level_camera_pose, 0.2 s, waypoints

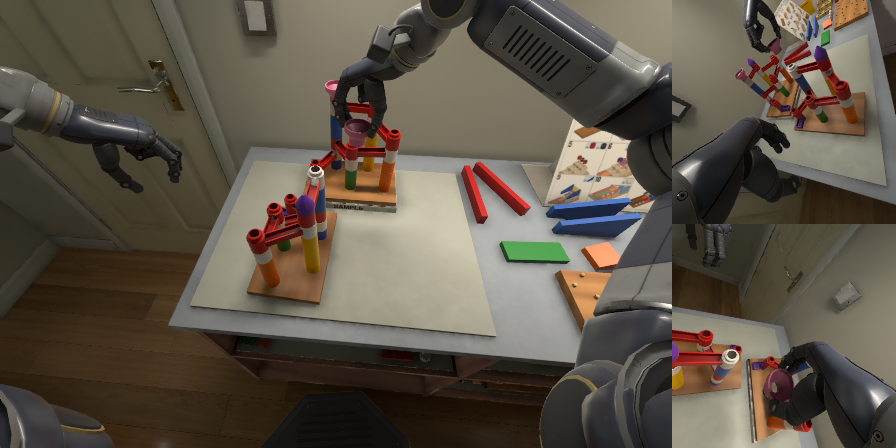R 43 278 453, 0 100 0, -74 0 67, 44, tips 15 19 124, 25 78 125, 6 79 125, -10 43 56, -22 42 51. L -317 325 357, 0 100 1, -84 0 -54, 43, tips 15 -18 124, 24 -75 125, 6 -76 125, -10 -40 66, -22 -39 60. Base. Camera 1397, 0 78 62, 100 0 0
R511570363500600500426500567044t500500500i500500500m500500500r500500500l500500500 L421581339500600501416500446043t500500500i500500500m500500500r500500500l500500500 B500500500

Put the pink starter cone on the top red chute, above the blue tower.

R494568353500600500425500566030t502530491i498484497m500483496r500499500l501500501 L421581339500600501416500446042i500500501m501500500l500499500
